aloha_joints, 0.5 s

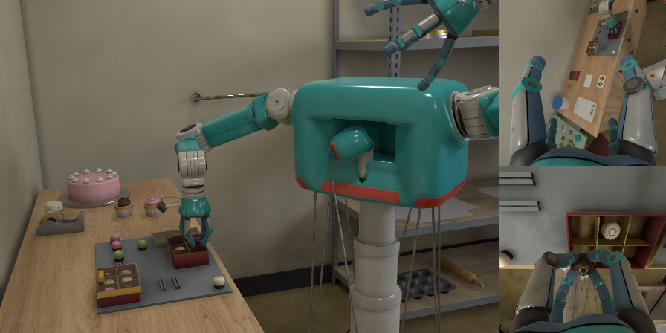R joints 24 67 -34 120 -112 91 38, 352 -361 73, 0 0 -100, -99 -16 0, 24, tips 0 -18 123, 19 0 123, 0 20 123, -19 0 123. L joints 84 62 -22 73 -62 96 -118, 497 255 579, 21 -79 -58, -97 -26 1, 126, tips 0 73 123, 73 0 123, 0 -73 123, -73 0 123. Torso joints 484. Base. Camera 1335 607 601, -76 -60 -23, -61 79 -3
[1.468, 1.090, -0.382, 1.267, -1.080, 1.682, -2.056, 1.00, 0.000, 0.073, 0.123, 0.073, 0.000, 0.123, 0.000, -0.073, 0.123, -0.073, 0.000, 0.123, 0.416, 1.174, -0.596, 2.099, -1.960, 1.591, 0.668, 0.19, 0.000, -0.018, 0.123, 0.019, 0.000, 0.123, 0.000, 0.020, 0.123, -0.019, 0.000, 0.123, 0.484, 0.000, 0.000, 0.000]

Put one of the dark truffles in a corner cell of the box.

[1.468, 1.091, -0.382, 1.268, -1.080, 1.682, -2.056, 1.00, 0.000, 0.073, 0.123, 0.073, 0.000, 0.123, 0.000, -0.073, 0.123, -0.073, 0.000, 0.123, 0.397, 1.163, -0.614, 2.079, -1.991, 1.566, 0.654, 0.08, 0.000, -0.015, 0.121, 0.016, 0.000, 0.121, 0.000, 0.016, 0.121, -0.015, 0.000, 0.121, 0.484, 0.000, 0.000, 0.000]
